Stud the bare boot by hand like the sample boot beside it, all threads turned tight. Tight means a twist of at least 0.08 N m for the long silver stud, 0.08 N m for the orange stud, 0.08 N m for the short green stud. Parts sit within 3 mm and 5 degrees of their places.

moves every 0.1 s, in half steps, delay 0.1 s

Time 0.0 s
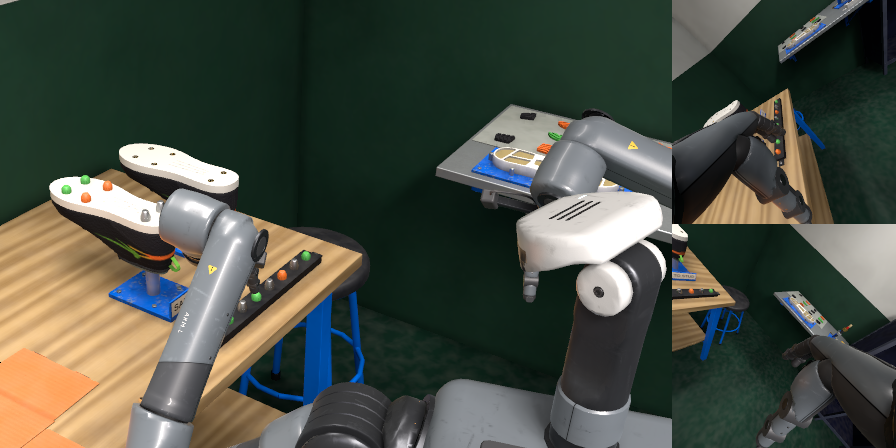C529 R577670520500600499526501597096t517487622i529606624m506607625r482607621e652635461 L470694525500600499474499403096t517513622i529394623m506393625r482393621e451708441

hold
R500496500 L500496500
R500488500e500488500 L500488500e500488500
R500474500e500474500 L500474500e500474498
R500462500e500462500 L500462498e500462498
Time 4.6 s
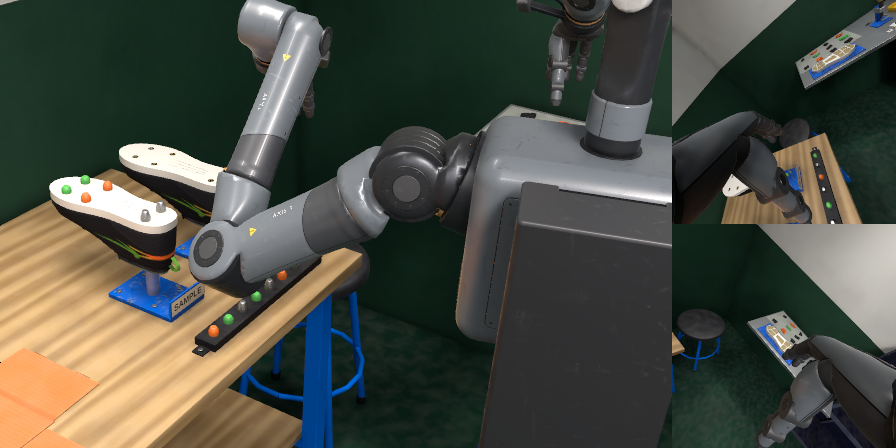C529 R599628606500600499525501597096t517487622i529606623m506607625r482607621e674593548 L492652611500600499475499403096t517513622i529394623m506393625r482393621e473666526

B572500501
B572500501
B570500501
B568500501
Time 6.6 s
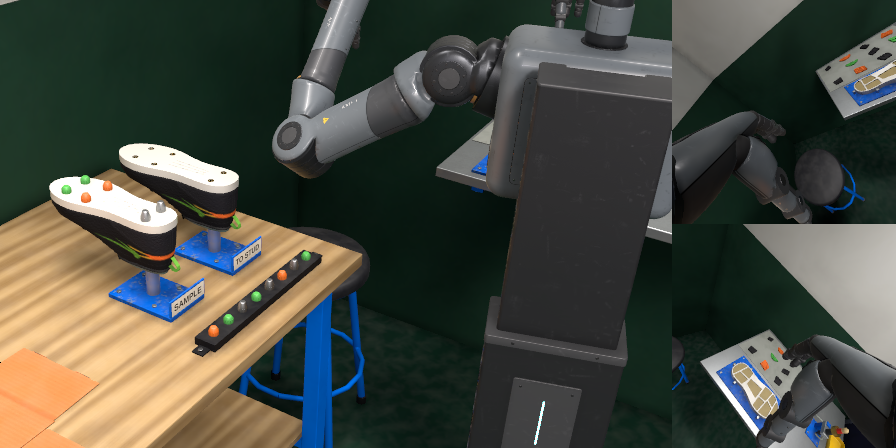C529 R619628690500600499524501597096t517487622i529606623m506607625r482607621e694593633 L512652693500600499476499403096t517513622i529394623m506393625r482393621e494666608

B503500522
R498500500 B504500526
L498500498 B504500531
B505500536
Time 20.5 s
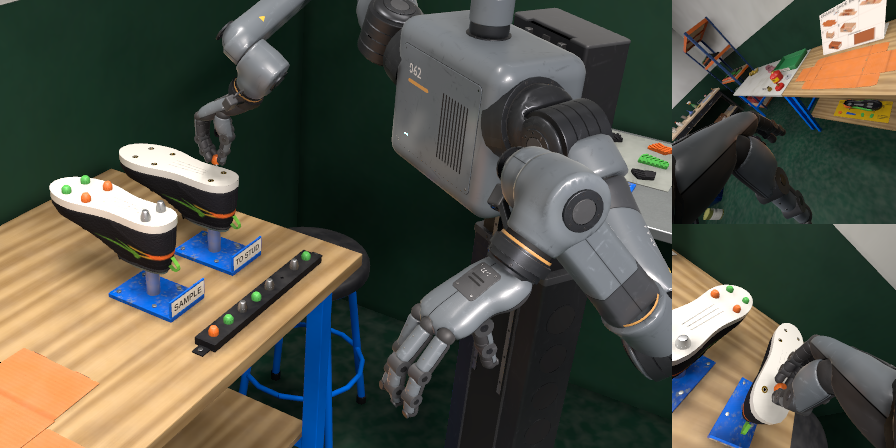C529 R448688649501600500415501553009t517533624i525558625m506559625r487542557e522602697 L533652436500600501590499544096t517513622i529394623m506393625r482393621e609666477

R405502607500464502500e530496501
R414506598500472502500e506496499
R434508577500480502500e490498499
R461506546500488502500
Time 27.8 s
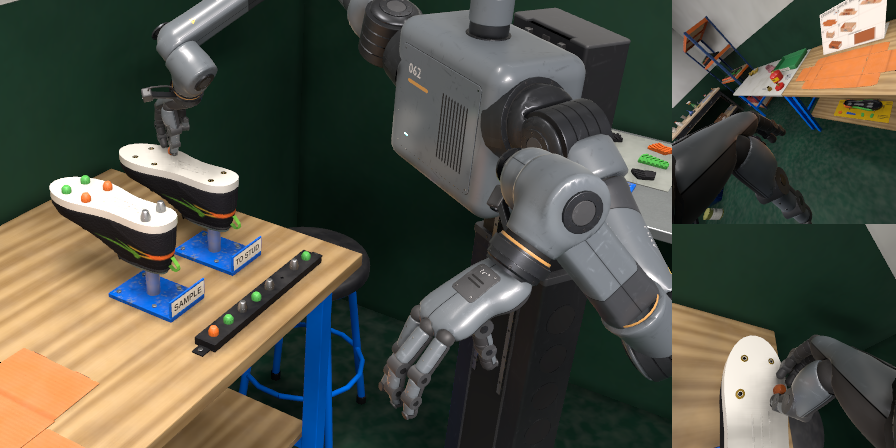C529 R427696671501600500439500579022t517527624i525566624m506566625r487540566e508601694 L532652436501600501590499544096t517513622i529394623m506393625r482393621e609666477

R504508498498402500500m500495500e577504520
R500504502498440500500t500504500i500496500m500495500e541498508
R498500502498480502500t500504500i500496500m500500499
Rt500499500i500496500m500501500
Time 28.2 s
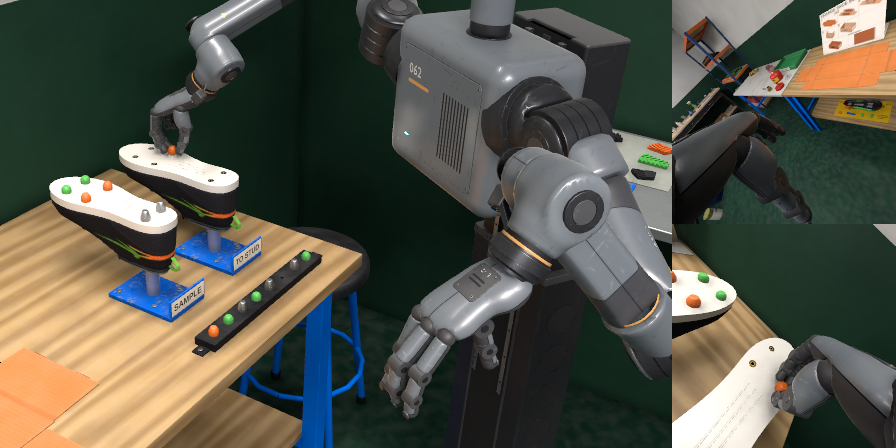C529 R428697671500600500405500532013t517532624i525561624m506560625r487540566e518601696 L533652437500600501590499544096t517513622i529394623m506393625r482393621e609666477

Ri500496500
R500502500498508500500t500504499i500499500m500499500
R500502500498542500500t501510498i500499499m500496499r500500499
R498502500500580498500t501509498m500497499r500500497
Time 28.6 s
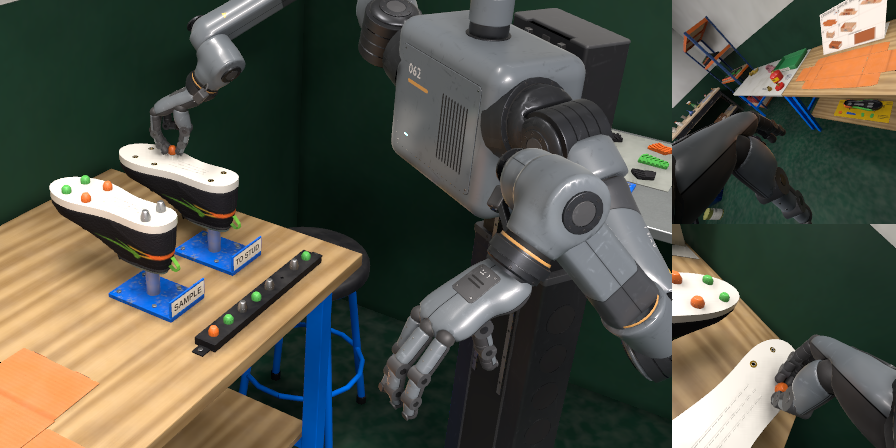C529 R428698671500600499407500538012t517532624i525559625m506561625r487540566e516601696 L533652437501600501590499544096t517513622i529394623m506393625r482393621e609666477

R496502500500606500500i500498499m500497499
R494500503500616500500t501507498i500496499m500496498r500500497
R496500504502620500500t501509498r500500497
R498500504502620498500t502511497i500496499m500495498
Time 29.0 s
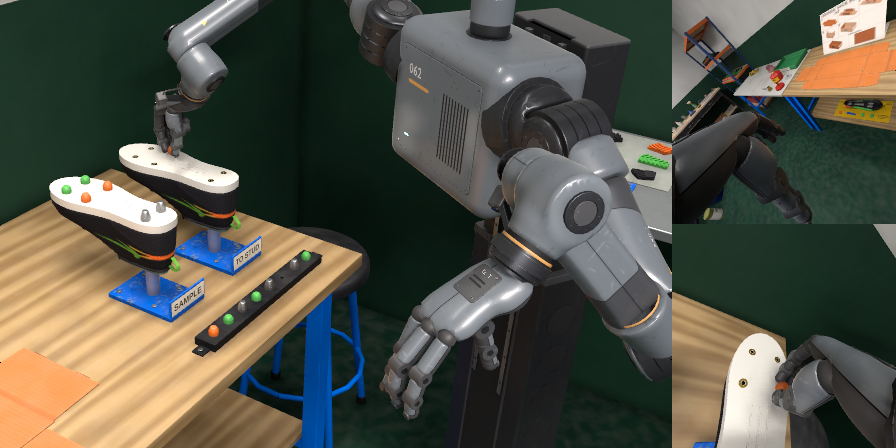C529 R428698671499600499471501596010t516533624i525559624m506561624r487540562e496601689 L533652436500600501590499544096t517513622i529394623m506393625r482393621e609666477

R500500504500622498500t502512496i500496499m500495498r500500497e414502445
R500502504500622498500t502513496m500494498
R500502504500622498500i500495498r500501497
R502500504500622500500
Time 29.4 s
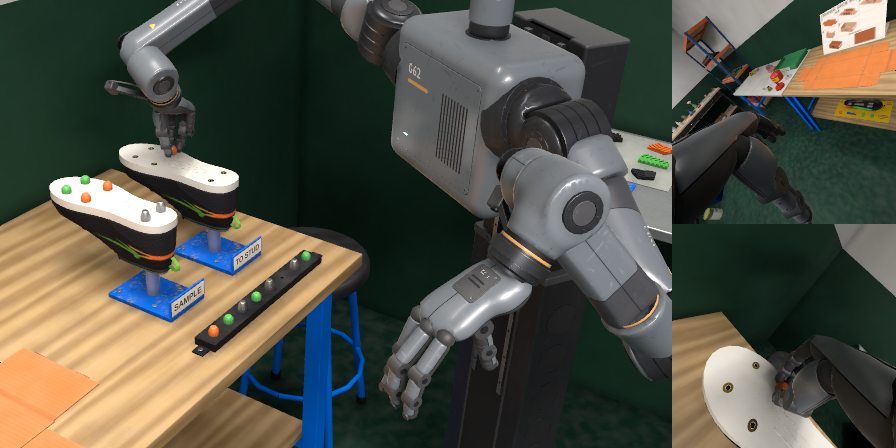C529 R427698671500600500547500588009t517534623i525559624m506560624r487540559e481603679 L532652436501600501590499544096t517513622i529394623m506393625r482393621e609666477

R504502504500622500500
R504502504498620500500r500501499
R506502501498620500500
R506502501498620500500e503518510
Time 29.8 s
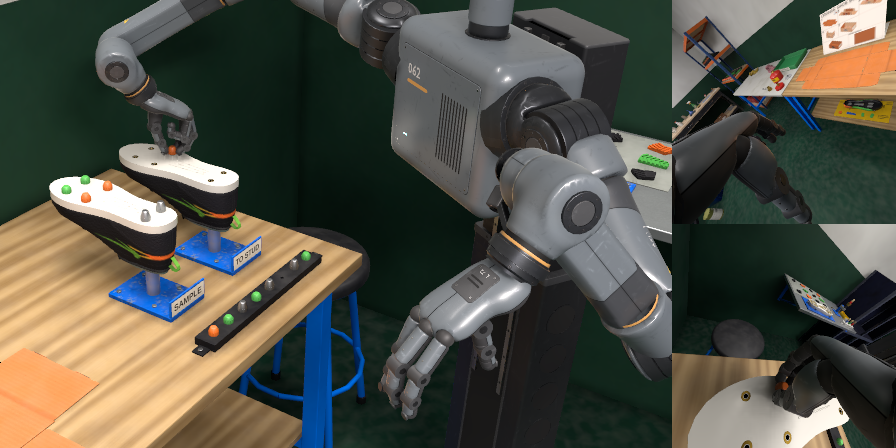C529 R428698671499600501598501518009t517533623i525559624m506560624r487542557e477609676 L532652436501600501590499544096t517513622i529394623m506393625r482393621e609666477

R506502499498620500500
R506502499498620500500
R506502497498620500500
R506502497498622500500
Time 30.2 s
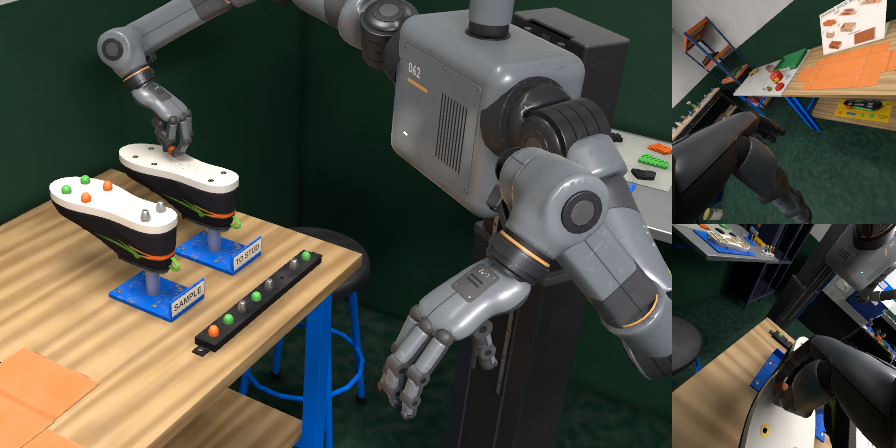C529 R428698671500600501568501427009t516533623i525558624m506560624r487542557e484609683 L532652437501600501590499544096t517513622i529394623m506393625r482393621e609666477

R506502497498620500500
R504502496498618500500t503510497i500497499m500496498r500501499
R504500496498614502500t501503499i500499500m500498499r500501500
R502498496498594502500t501500500i500501500m500501500r500499500
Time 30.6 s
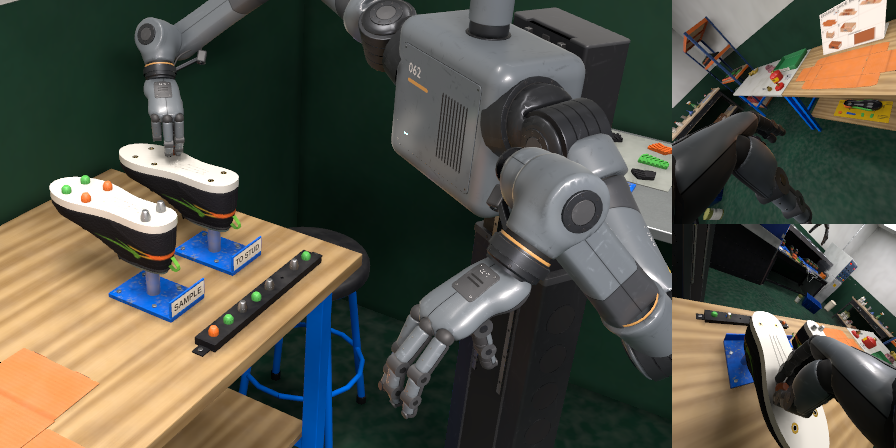C529 R428697671501600501488501401010t516533623i525558624m506560624r486543557e500603691 L532652437501600501590499544096t517513622i529394623m506393625r482393621e609666477

R502496498498520502500t501499500i500502500m500501500r500499501
R500494500498442502500t501498500i500503500m500502500
R498494502500398500500t500497500i500503500m500502499
R496494502500382500500t500496500i500503500m500503500e420532462
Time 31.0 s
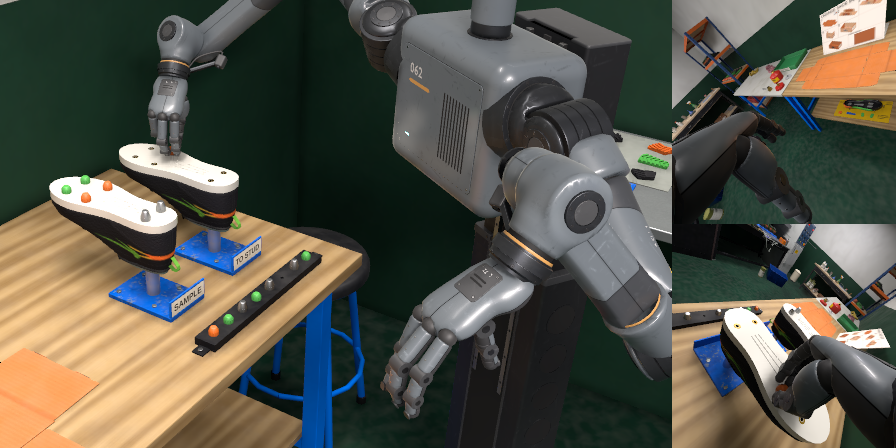C529 R429696671500600500500500400014t516531624i525561624m506562625r487542557e496604690 L533652436500600501590499544096t517513622i529394623m506393625r482393621e609666477

R498496502500378500500m500503500
R496494500502378500500i500503500r500499504
R500498502502380500500i500503501r500499505
R498498502502378500500r500499506
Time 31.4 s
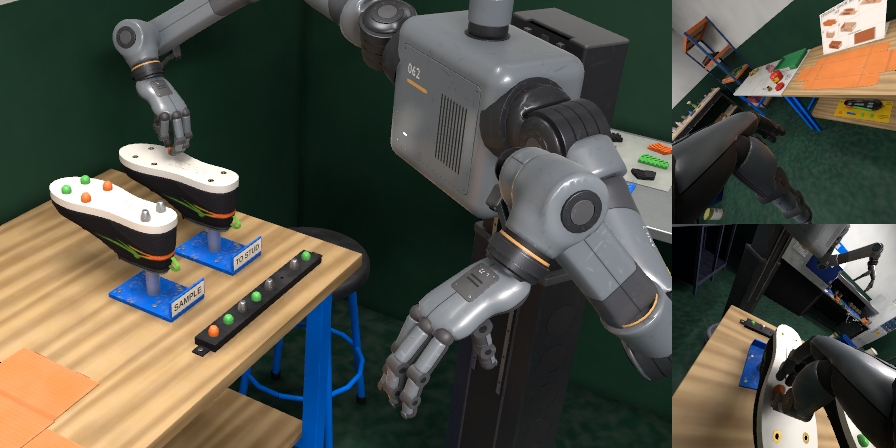C529 R428696671500600499584500447021t516527624i525564624m506566624r487541561e481609681 L532652436501600501590499544096t517513622i529394623m506393625r482393621e609666477

R498498502502378500500r500499505
R496498500502378500500r500500504e482480478
R496500500502380500500
R496498498502378500500
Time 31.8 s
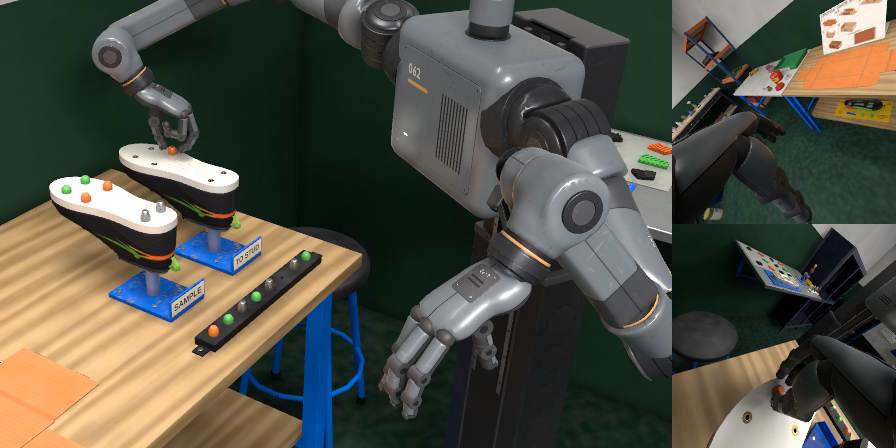C529 R428696671500600500598500521022t516527624i525566625m506566624r487540566e478606677 L532652437501600501590499544096t517513622i529394623m506393625r482393621e609666477

R498498498502378500500
R498498498500378502500
R498500498500378502500
R498500498502378500500
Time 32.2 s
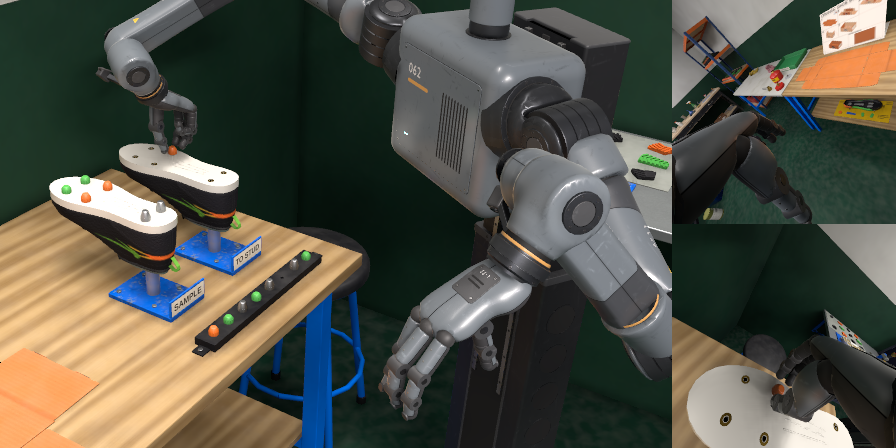C529 R428696671500600500544500590022t516527624i525566625m506566624r487541566e485602682 L532652436501600501590499544096t517513622i529394623m506393625r482393621e609666477

R498500498502380500500
R500502496500382500500
R502504496500382500500e595504546
R504508498500382500500t501503500i500497500m500498500
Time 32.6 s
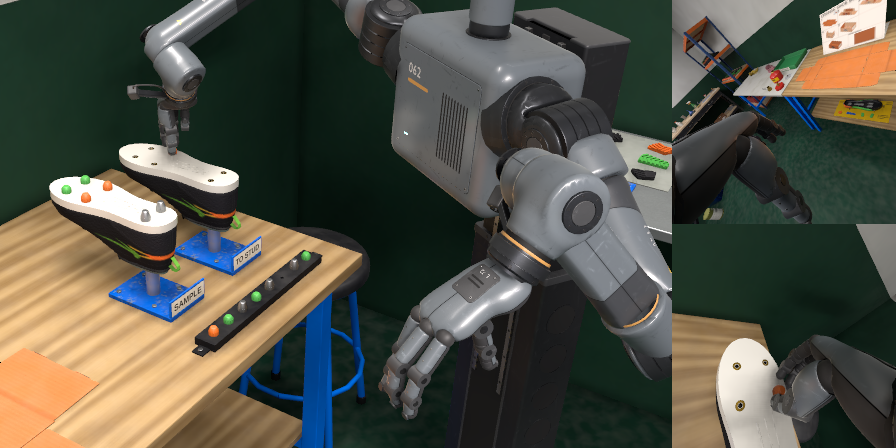C529 R427696671501600501448500585022t516527624i525566625m506566624r487541566e503601692 L532652436501600501590499544096t517513622i529394623m506393625r482393621e609666477

R504510496498388500500t501505500i499494500m500495500
R504508500498404502500
R502504502498440502500t500504500i499494500m500495500
R500500502t500504500i499494500m500499500
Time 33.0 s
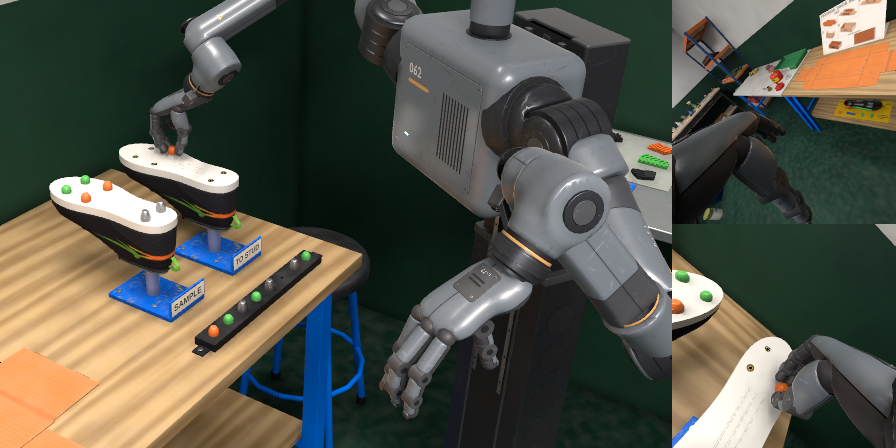C529 R428698670500600501406500533012t517532624i525560625m506561625r487541566e517601696 L533652437500600501590499544096t517513622i529394623m506393625r482393621e609666477

R498500500498498500500t500502499i500498499
Rt500506498i500497498m500497499r500500499
R500502500500508500500t501512496i500495497m500495497r500500497
R500502500500542500500t501513496m500495497
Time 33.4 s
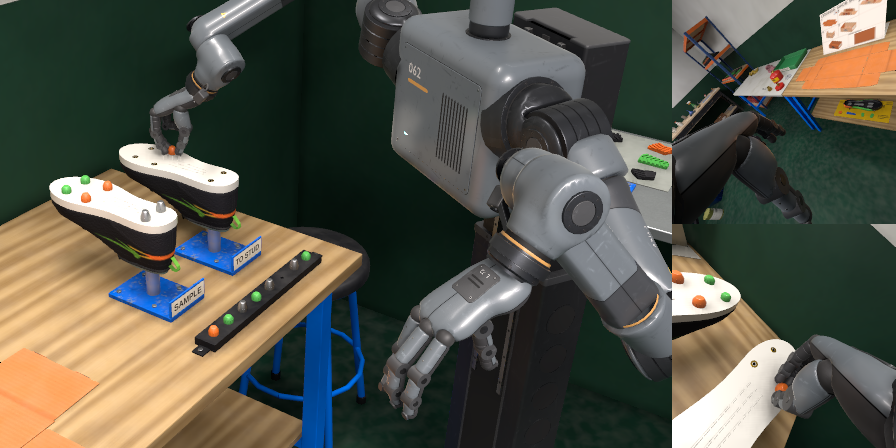C529 R428698670500600500405500533010t517532623i525558624m506560624r487541566e517601696 L532652436501600501590499544096t517513622i529394623m506393625r482393621e609666477

R498502502498580500500i500494498m500495497r500500497
R496500502498606500500t502511497m500494498r500500497
R496500504500618500500
R498500504502620500500r500500497
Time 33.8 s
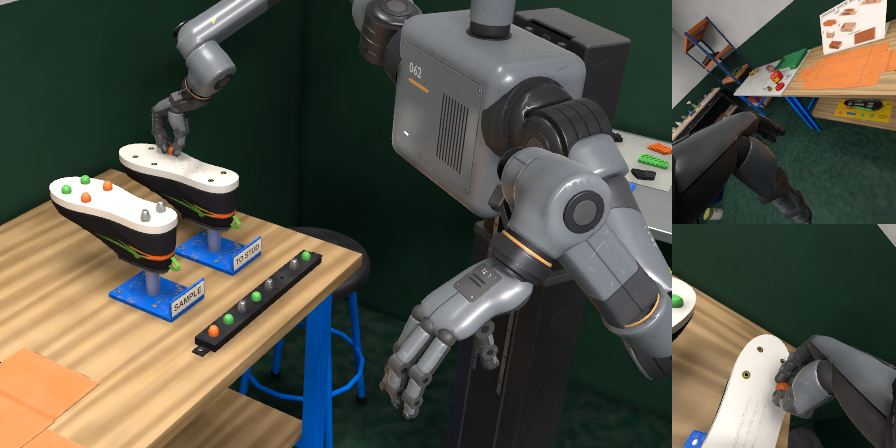C529 R428698670500600499441501581009t517533623i525558624m506560624r487541562e501601691 L533652436500600501590499544096t517513622i529394623m506393625r482393621e609666477

R498500504502620498500
R500502504500622498500t502512496r500501497e414506445
R502502504500622500500
R502502504500622498500
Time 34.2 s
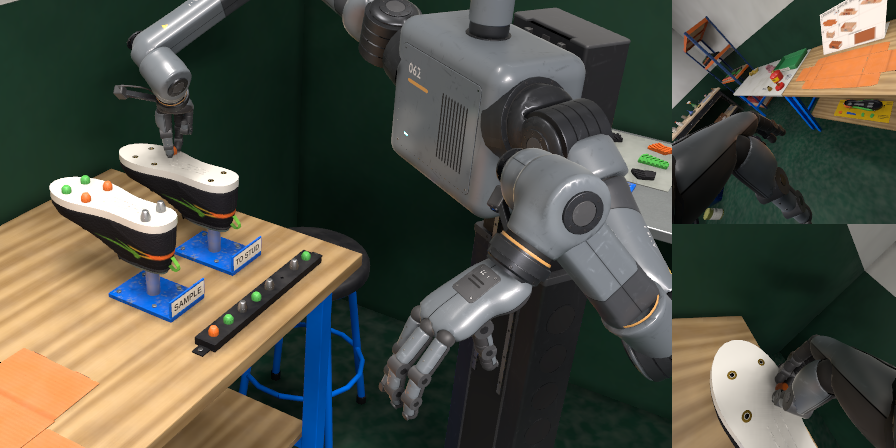C529 R427698671499600500526500597009t517533623i524558624m506560624r487541558e484602681 L532652436501600501590499544096t517513622i529394623m506393625r482393621e609666477

R504502504498622498500r500501498
R504502502498618500500
R504502502500620500500
R506502499498620500500e492522499
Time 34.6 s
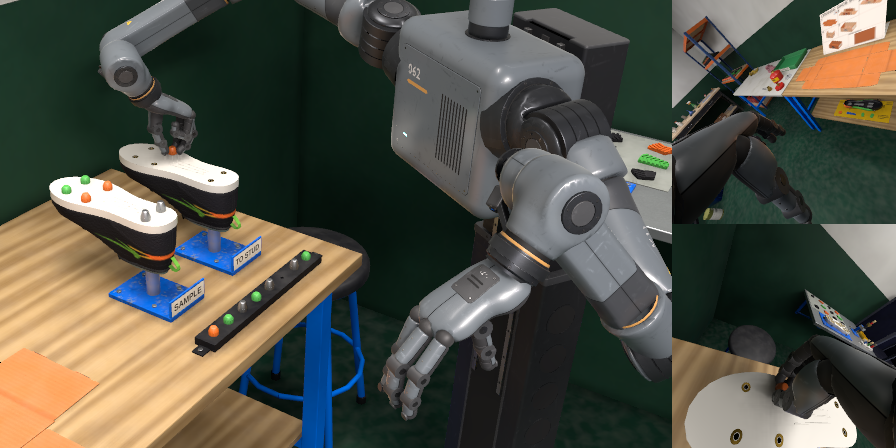C529 R428698671499600500592500540009t517533623i524558624m506559624r486542556e477608676 L532652437501600501590499544096t517513622i529394623m506393625r482393621e609666477

R506502499498620500500
R504502500498620500500
R504502498498620500500
R504502498498620500500
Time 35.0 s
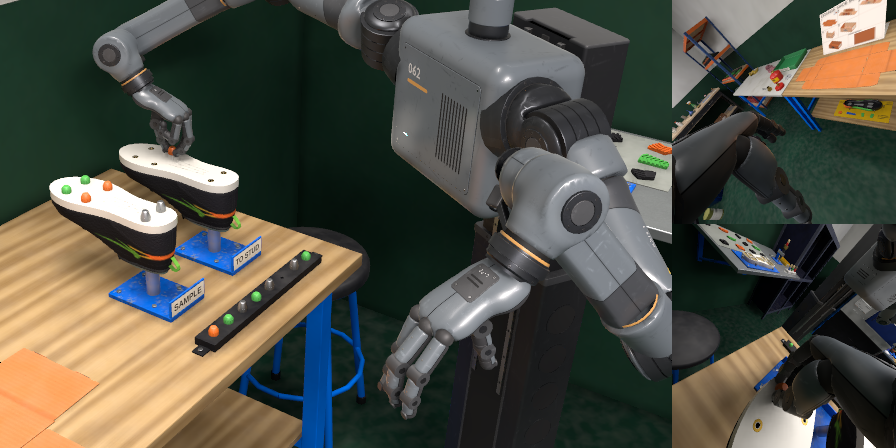C529 R428698671500600501582500443009t517533623i524557624m506559624r486542556e481610680 L532652437501600501590499544096t517513622i529394623m506393625r482393621e609666477

R504502498498620500500
R504502498498620502500
R504502498498620502500t501509498i500497499m500497499
R502500496498614502500t500503500i500499500m500499500
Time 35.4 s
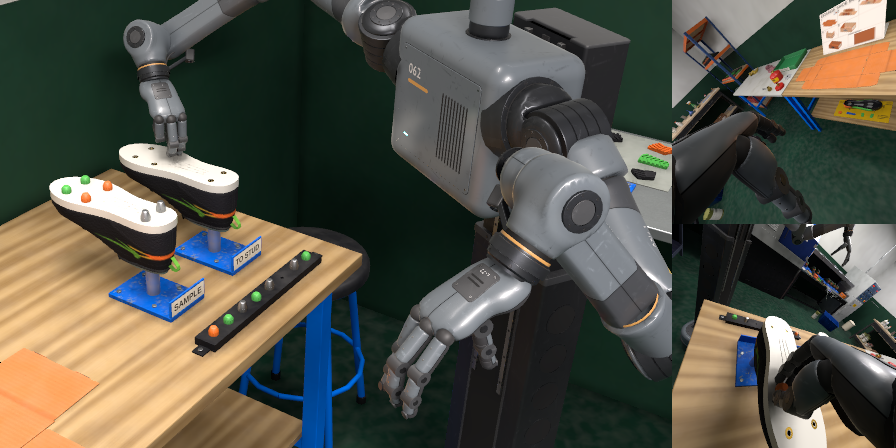C529 R429698671501600501508501400009t516533623i524557624m506559624r486542556e496605690 L532652437501600501590499544096t517513622i529394623m506393625r482393621e609666477

R502498498498590502500t500499500i500501500m500501500
R500496500498518502500t501499500i500502500
R500494500500442502500t501499500i500502500m500501500
R498494500500398500500t501498500i500503500m500501499
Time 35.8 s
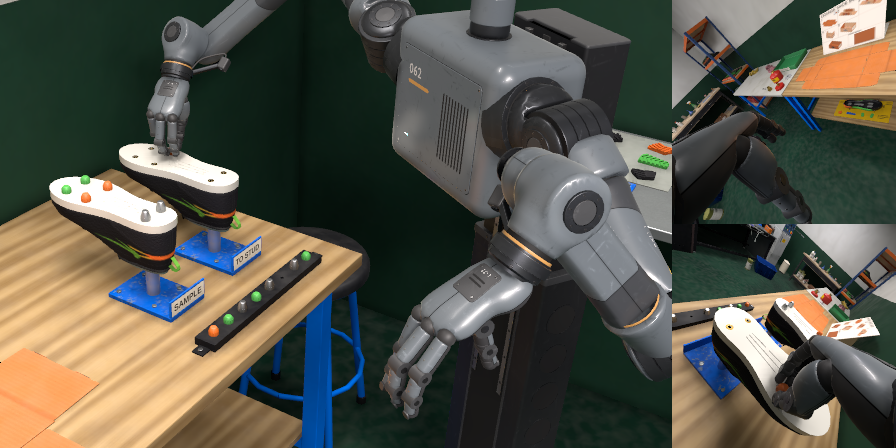C529 R429696671500600500492500400013t517531623i525559624m506561624r486542556e500603691 L533652437500600501590499544096t517513622i529394623m506393625r482393621e609666477

R498494502500384500500t500497500i500503500m500503500e420532464
R498496504500380500500
R498494502502378502500i500504500m500503500r500499502
R500498502502378500500m500502500r500499505
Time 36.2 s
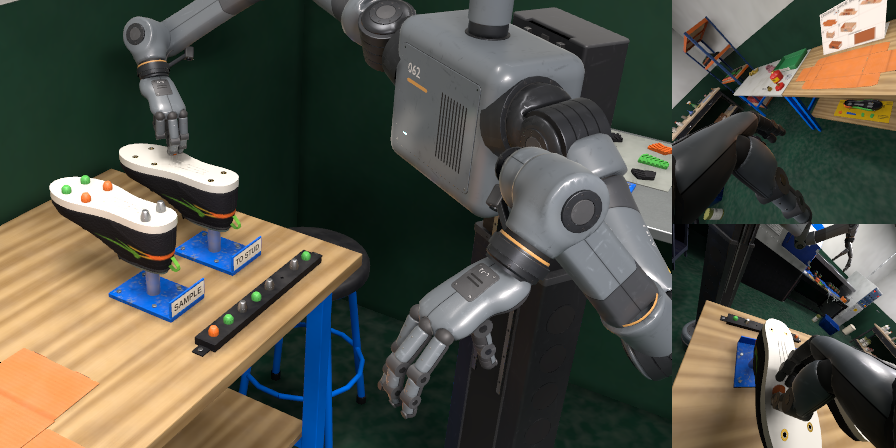C529 R429696671500600500571500429019t517528623i525562624m506564624r487542557e484609683 L532652437501600501590499544096t517513622i529394623m506393625r482393621e609666477

R498498502502378500500i500503500r500498508e456502460
R496500500502378500500
R494498501502378500500r500499505
R496498500502380500500m500501500r500500503
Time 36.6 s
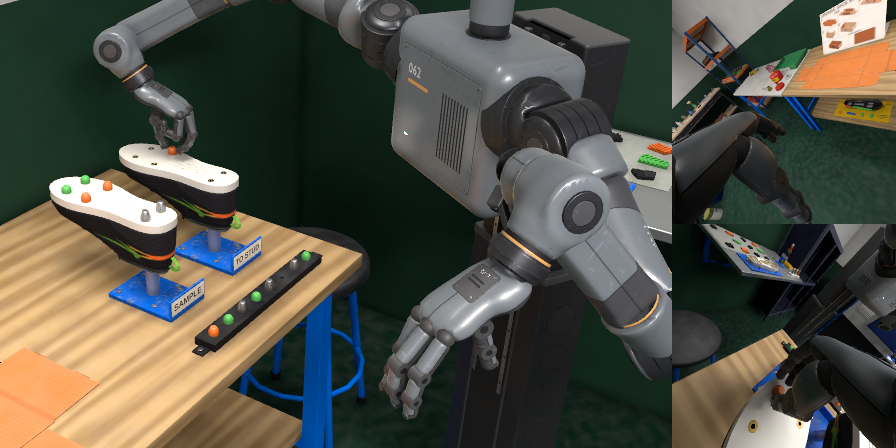C529 R428696671500600499600500500021t517528623i525565624m506565624r487540564e478608677 L532652436501600501590499544096t517513622i529394623m506393625r482393621e609666477

R498498500502380500500
R498498500502378502500
R498500498500378502500
R498500498500378500500
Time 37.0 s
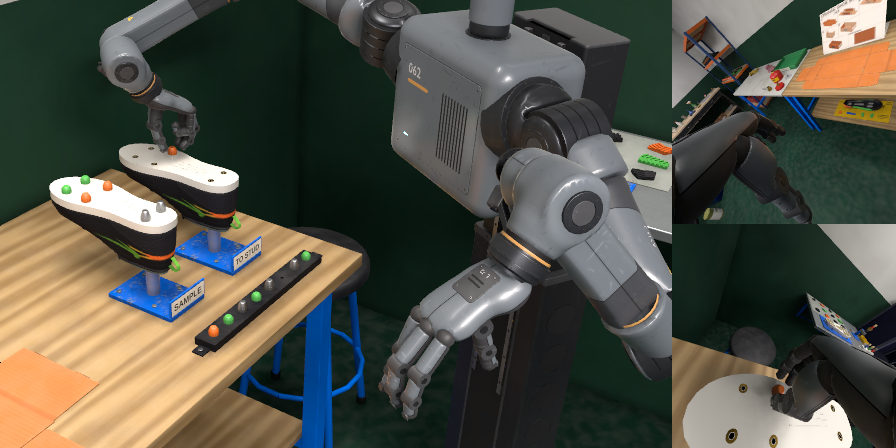C529 R428696671500600500563500577021t517528623i525565624m506566624r487540566e483603680 L532652436501600501590499544096t517513622i529394623m506393625r482393621e609666477

R498498498502378500500
R500500498502380502500
R500502496500380502500
R502504496500382500500e595498544
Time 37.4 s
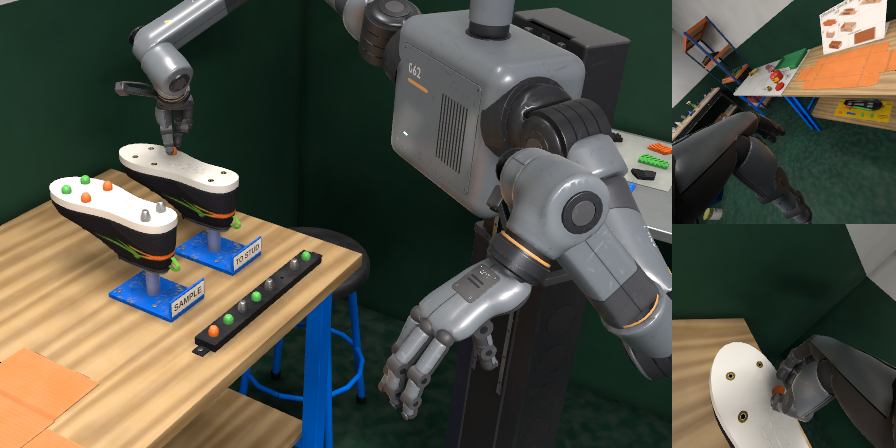C529 R427696671500600500478500598021t517528623i525565624m506566624r487540566e498601690 L532652436501600501590499544096t517513622i529394623m506393625r482393621e609666477

R504508498500382500500t500502500i500499500m500498500
R504510496498388500500t500504500i500497500m500496500e594504530
R504508500500402500500t500504500m500496500e572500518
R500502500498440502500t500504500i500497500m500496500
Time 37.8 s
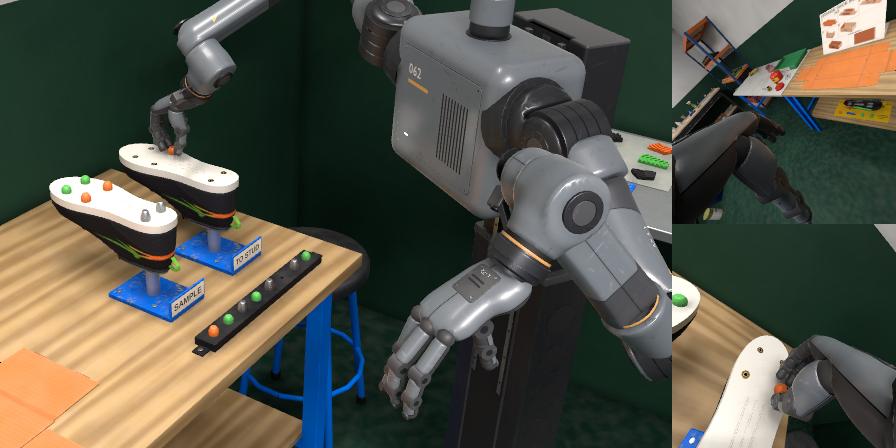C529 R428697670501600500412501548017t517530623i525564624m506564624r487540566e516601696 L533652437500600501590499544096t517513622i529394623m506393625r482393621e609666477

Rt500504500i500497500m500496500
R498500500498498500500t500499500i500497500m500496500
Ri500497500m500501500
R500502500500508500500i500497501m500501500
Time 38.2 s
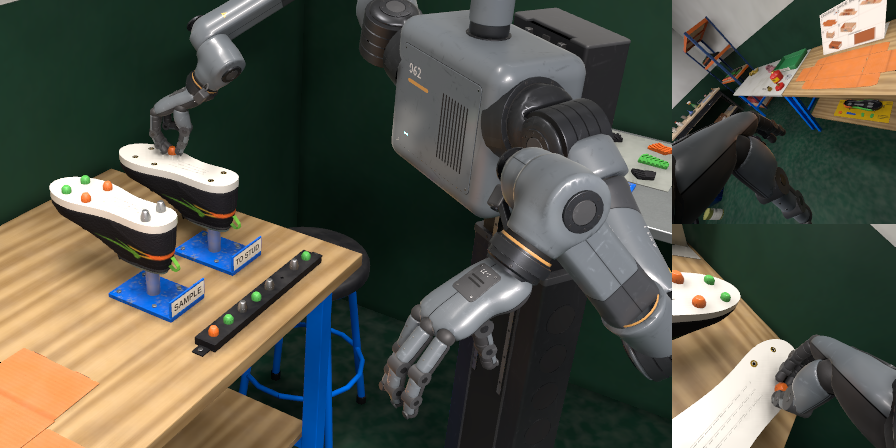C529 R428697670500600500405500532013t517530624i525560624m506560625r487540566e518601696 L532652436501600501590499544096t517513622i529394623m506393625r482393621e609666477

R500502500498542500500i500496501
R498502500498580500500t500502500i500500499m500499500
R496504502500606500500t501506499i500499499m500497499r500500499
R498502502502616498500t501510497i500498498m500495498r500500497
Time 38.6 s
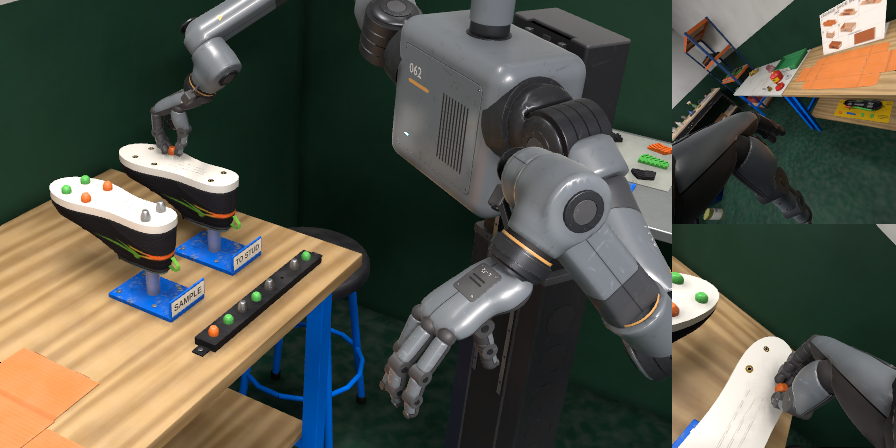C529 R427698670500600499432501574012t516531624i525558624m506561625r487540566e507601693 L533652437500600501590499544096t517513622i529394623m506393625r482393621e609666477

R500502502502622498500t502513496i500495498m500494497
R498502504500620500500r500500497
R500502504500620500500i500494498m500494498r500500497e416506447
R502502504500622498500r500500497
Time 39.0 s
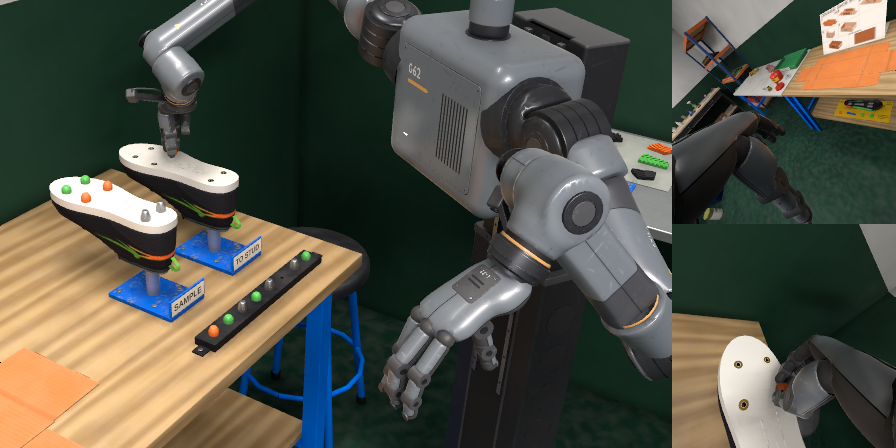C529 R427698671499600499504501600009t516533623i525558624m506560624r487540563e487602684 L532652436501600501590499544096t517513622i529394623m506393625r482393621e609666477

R502502504500622498500r500500497
R504502504500620498500r500500497
R504502502500620498500
R506502501500620500500r500501498
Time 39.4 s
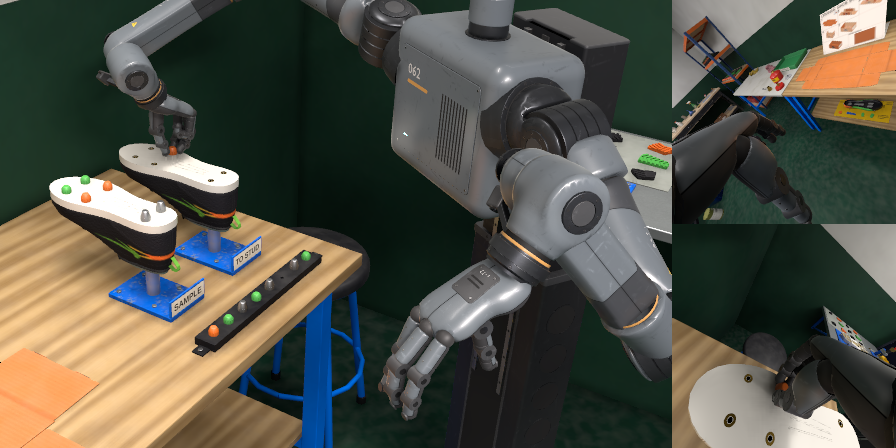C529 R427698671500600500581500559009t517533623i525558624m506560624r487540559e478606677 L532652436501600501590499544096t517513622i529394623m506393625r482393621e609666477

R506502499498622500500
R506502499498620500500e505516510
R506502499498618500500r500501499
R506502497498618500500
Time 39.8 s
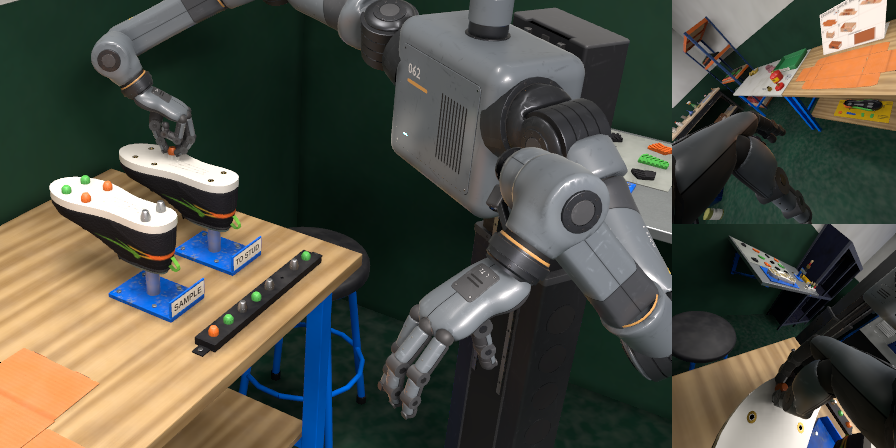C529 R428698672500600501597500474009t517533623i524558624m506559624r487541558e479610678 L532652437501600501590499544096t517513622i529394623m506393625r482393621e609666477

R504502498498622500500
R504504498498620500500
R504504498498620502500
R502502498498618502500t502510497i500497499m500497498r500501500
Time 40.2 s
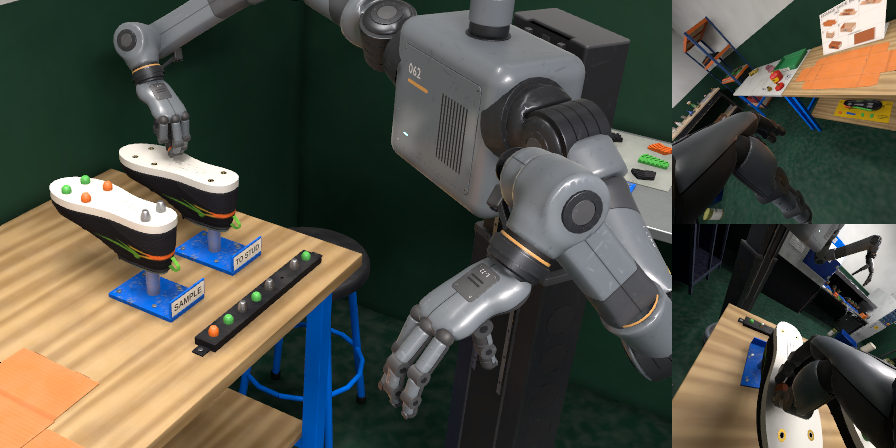C529 R428698671500600501541501409009t516532623i524557624m506559624r487542557e491607688 L532652437500600501590499544096t517513622i529394623m506393625r482393621e609666477

R502500496498614500500t501503500i500499500m500499500r500501500
R500498498498594500500t500499500i500501500m500501500r500499500
R500496500498520502500t500499500i500501500r500499500
R500494500498442502500t500498500i500502500m500501500
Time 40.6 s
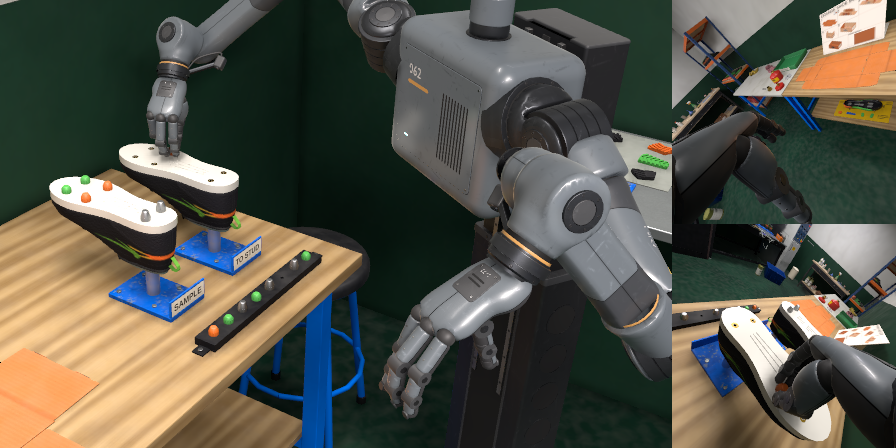C529 R429697671501600500471501404012t516531623i525558624m506561625r487542557e503601692 L533652437501600501590499544096t517513622i529394623m506393625r482393621e609666477

R498494502500398502500t500497500i500503500m500502500
R498496502502382500500t500497500i500503500m500503500e422530464
R498496502502378500500i500504500m500504500r500499503
R498494502500378500500t501499500i500504501r500499505
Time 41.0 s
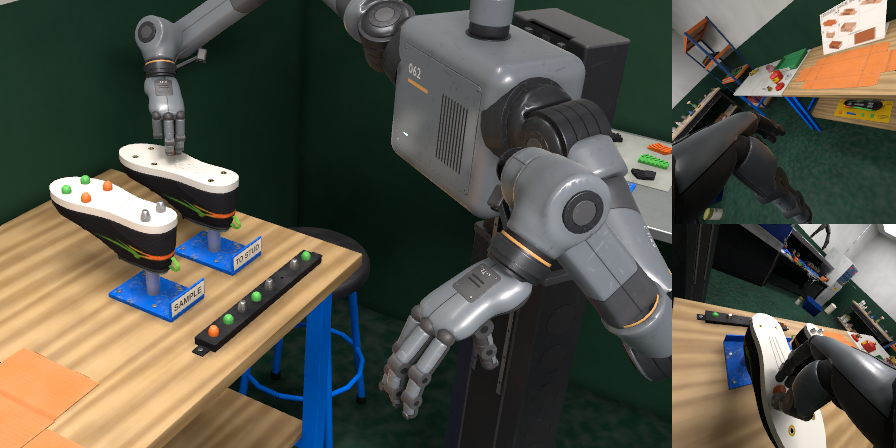C529 R428696671499600500553500415018t516528623i525562624m506564625r487542557e488608685 L532652437501600501590499544096t517513622i529394623m506393625r482393621e609666477

R500496502502378500500i500504501r500498506
R498498502502378500500r500499506e456502460
R496498502502378500500r500500505
R496498500502378500500
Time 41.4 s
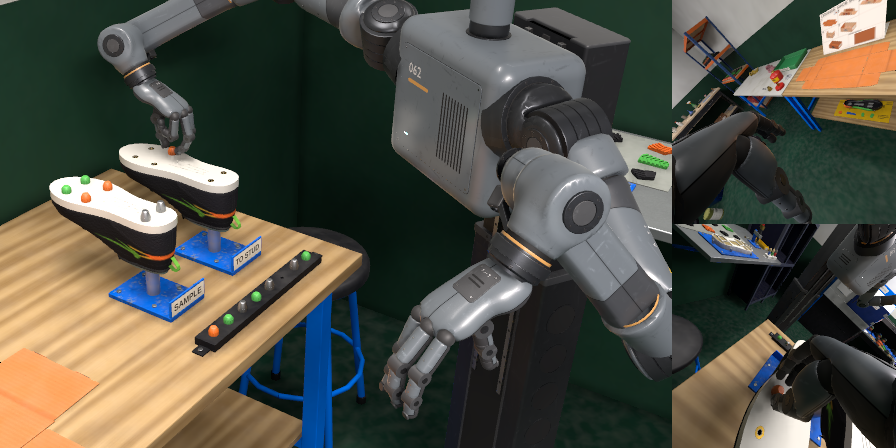C529 R428696671499600499597500477021t517528623i525565625m506566625r487540564e478609678 L533652436501600501590499544096t517513622i529394623m506393625r482393621e609666477

R498500500502378500500
R498498500502378500500
R496498500502378500500
R496498498502378502500
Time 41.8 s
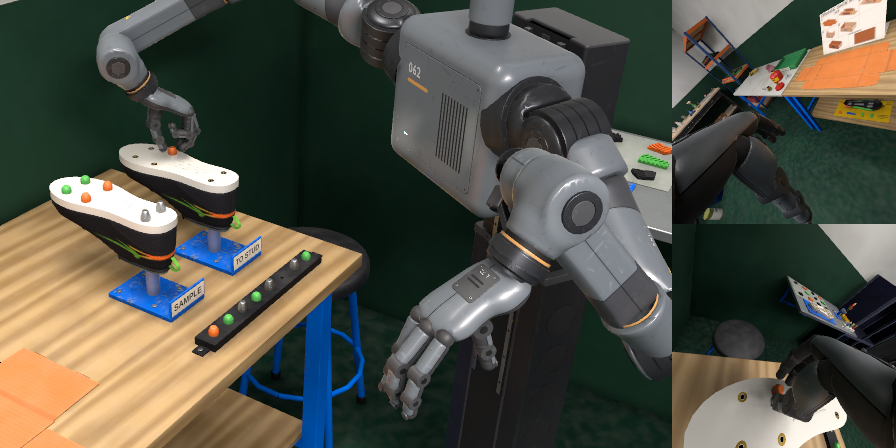C529 R428696671500600499579500562021t517528623i525566625m506566625r487540566e480605679 L532652436501600501590499544096t517513622i529394623m506393625r482393621e609666477

R498498498502380502500
R500500498500378500500
R500500498500380500500
R500502498500380502500
